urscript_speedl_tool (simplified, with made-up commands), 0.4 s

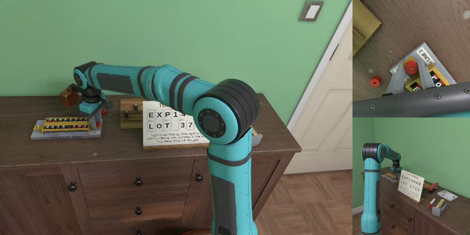R -264 708 769, 0 100 0, -33 0 -94, 28. Camera 745, 6 64 76, 100 -9 0

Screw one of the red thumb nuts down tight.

speedl(in_tool([0.000, 0.001, -0.001, 0.00, 0.00, -1.93]), a=5)
rq_move(191)
